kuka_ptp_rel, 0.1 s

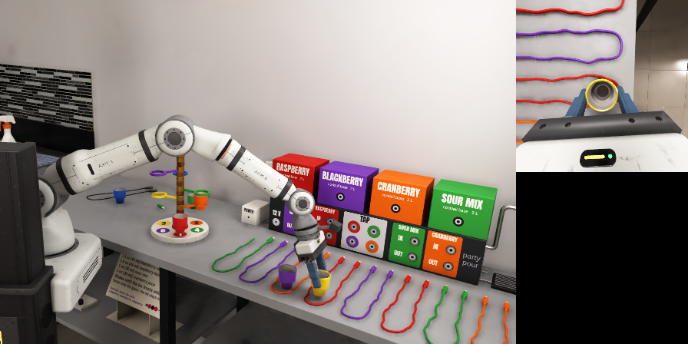R joints 92 59 63 -13 40 -145, 3 -764 922, -16 -31 -94, -89 46 0, 53. Torso joints 558. Base. Camera -1110 -522 1518, 97 -5 -26, -4 -100 5

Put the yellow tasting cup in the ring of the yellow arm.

PTP_REL {A1 -0.18, A2 -3.27, A3 3.18, A4 -0.06, A5 0.12, A6 0.21}
GRIP(43.0)
